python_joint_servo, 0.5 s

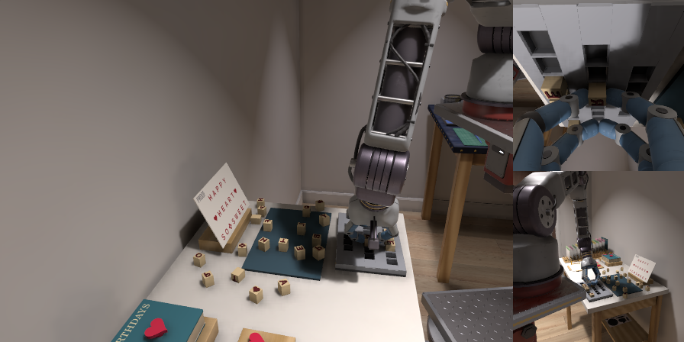R joints -39 61 104 -27 46 77, 562 196 41, -14 -54 -83, 97 -25 -1, 13, tips 19 -15 146, 18 14 146, -18 7 143, -18 -6 143. Torso joints 553. Base. Camera 800 862 491, 0 -92 -40, -100 3 -6
arm.servo_j([-0.681, 1.066, 1.819, -0.467, 0.809, 1.350])
arm.gripper.move(0.013)
arm.move_thumb(0.019, -0.015, 0.146)
arm.move_index(0.018, 0.014, 0.146)
arm.move_middle(-0.018, 0.007, 0.143)
arm.move_ring(-0.018, -0.006, 0.143)
torso.move(0.553)
base.move(0.000, 0.000, 0.000)

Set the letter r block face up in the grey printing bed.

arm.servo_j([-0.681, 1.066, 1.819, -0.467, 0.808, 1.350])
arm.gripper.move(0.015)
arm.move_thumb(0.019, -0.016, 0.146)
arm.move_index(0.018, 0.015, 0.146)
arm.move_middle(-0.018, 0.008, 0.143)
arm.move_ring(-0.018, -0.007, 0.143)
